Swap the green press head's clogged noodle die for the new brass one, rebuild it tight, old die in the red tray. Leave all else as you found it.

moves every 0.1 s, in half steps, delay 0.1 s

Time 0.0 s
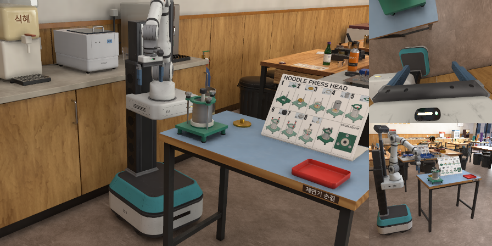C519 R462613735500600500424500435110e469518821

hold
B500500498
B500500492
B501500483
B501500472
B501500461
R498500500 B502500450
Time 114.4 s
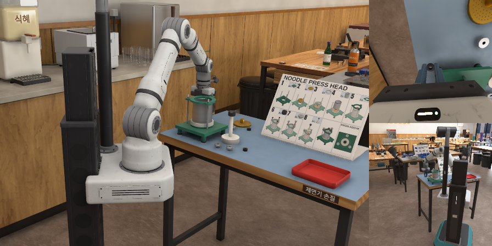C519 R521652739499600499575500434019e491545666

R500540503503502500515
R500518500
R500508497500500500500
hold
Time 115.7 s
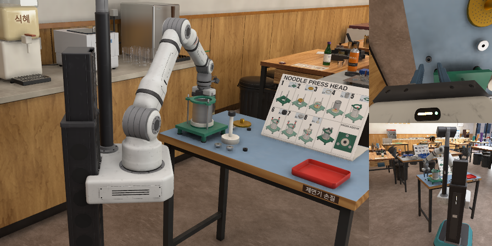C519 R523647738500600500577500436034e491544665

R511388458500484500500
R510390455500484500500
R512394452499482502500
R513406441497478500500
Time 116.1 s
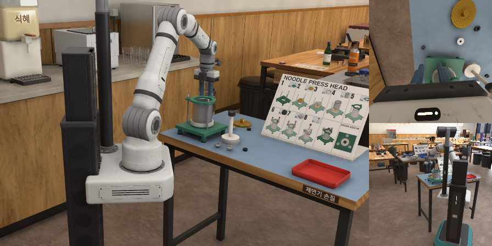C519 R525624729500600501583500445034e488534652

R517424426498472499500
R522458405500466500500
R525488394500462500500
R522506405499466502500
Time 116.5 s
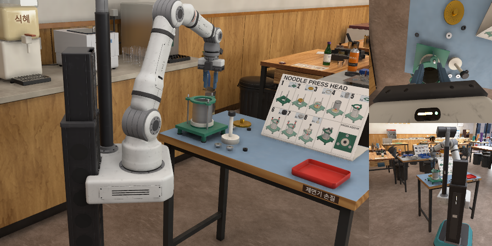C519 R529611712500600501593500464034e484526638

R518506424497472500500
R511504458498484499500
R503502485
hold
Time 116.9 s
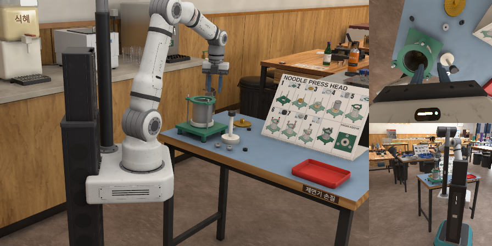C519 R532612699500600500598500480034e482522628

R500500500
hold
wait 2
R500510500
R500522500
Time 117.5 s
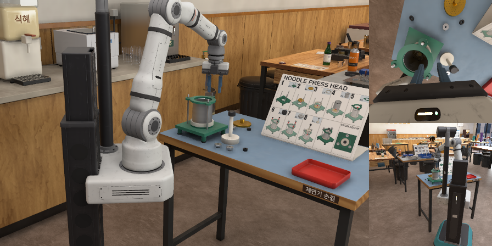C519 R532612699500600500598500480034e482522628

R500536500
R500540500
R498536499
R498524499500500500466
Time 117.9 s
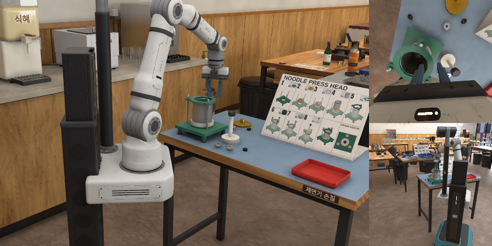C519 R532620699500600500598500480034e483523630

R500514500
hold
hold
hold
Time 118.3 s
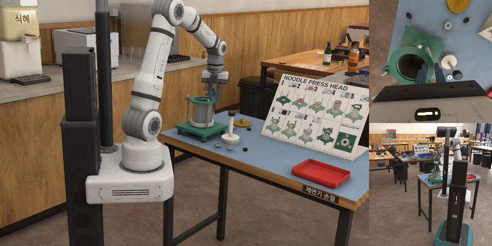C519 R532623699500600500598500480018e484523631

hold
R500488500
R500474500
R500456500
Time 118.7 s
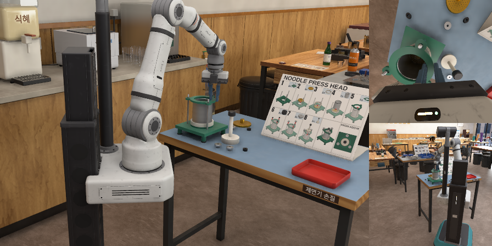C519 R532621699501600500598499480018e483523630

R505448496
R528454488
R558468475
R586484466
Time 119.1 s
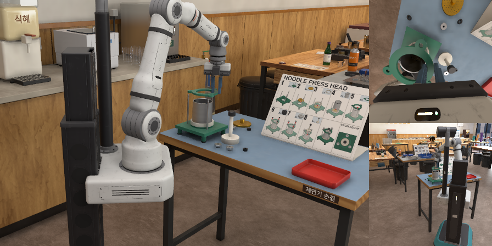C519 R538612697501600500598499480018e484522628

R598496460
R604506459
R602516458
R602522458
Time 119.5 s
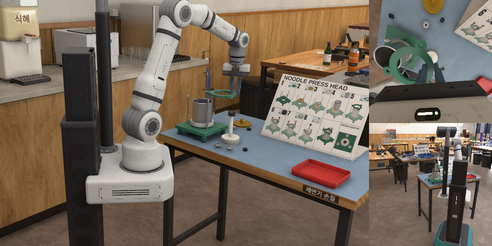C519 R557613689500600500598500480018e491524629

R601528460
R601530460
R598534460
R591546463
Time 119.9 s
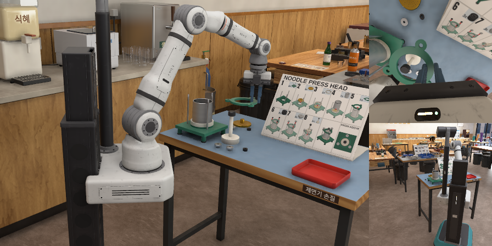C519 R578619681500600499598500480018e503530631

R580562469
R559584476
R542598483
R529606487
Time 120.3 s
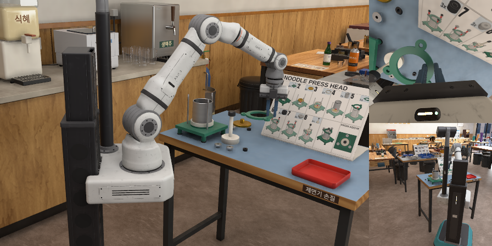C519 R593634675500600499598499480018e517538632

R525606489
R519596491
R511582495
R503556500
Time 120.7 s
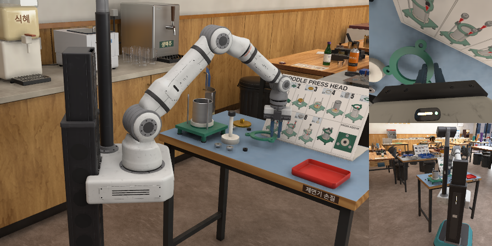C519 R598655673501600499598499480018e527547635

R500536500502500501516
R497516500
R497504500
hold
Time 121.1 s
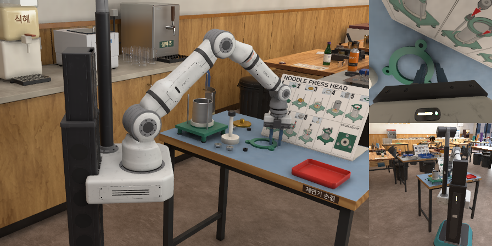C519 R598662673500600500598500480030e530551636

hold
hold
R490470503500502500540
R477438508500504500540
R454414516500508500540
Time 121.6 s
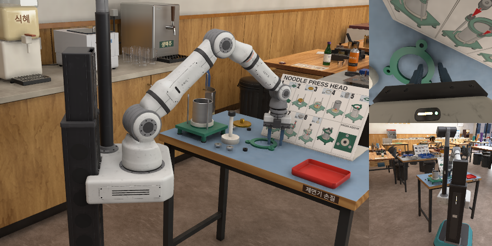C519 R598660673500600500598500479043e529550636

R436412523499512502540
R428410527500514500540
R426410528500514500540
R423412528500514500500
